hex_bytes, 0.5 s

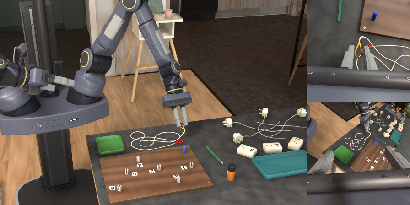R -299 528 1154, 72 45 53, 69 -41 -59, 110. L 117 779 1349, 22 79 -57, -94 0 -35, 19. Camera 849, 0 45 89, 100 -1 0

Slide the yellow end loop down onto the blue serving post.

7FD805804800800800000A588E198A5767FFB50E0C
